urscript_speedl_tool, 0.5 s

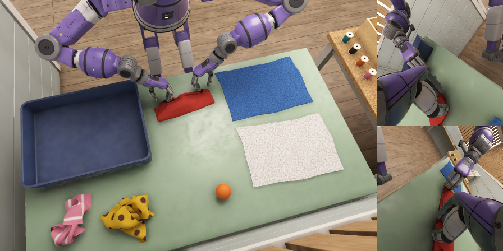R -114 1006 535, 10 92 -37, 97 -1 23, 29, tips 15 24 124, 21 69 126, 4 69 125, -12 70 122. L 73 1007 603, 10 92 -38, 98 -3 18, 30, tips 15 -24 124, 21 -69 125, 4 -69 125, -13 -69 122. Base. Camera 1040, 1 93 37, 100 -1 0

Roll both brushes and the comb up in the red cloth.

speedl(in_tool([-0.035, -0.017, -0.053, 0.01, 0.66, -0.04]), a=5) # right
rq_move(177) # right
set_thumb([0.000, 0.000, 0.000]) # right
set_index([0.000, 0.000, 0.000]) # right
set_middle([0.000, 0.000, 0.000]) # right
set_ring([0.000, 0.000, 0.000]) # right
speedl(in_tool([-0.037, 0.059, -0.048, 0.02, 0.65, -0.08]), a=5) # left
rq_move(176) # left
set_thumb([0.000, 0.000, 0.000]) # left
set_index([0.000, 0.000, 0.000]) # left
set_middle([0.000, 0.000, 0.000]) # left
set_ring([0.000, 0.000, 0.000]) # left
set_base([0.000, 0.000, 0.000])
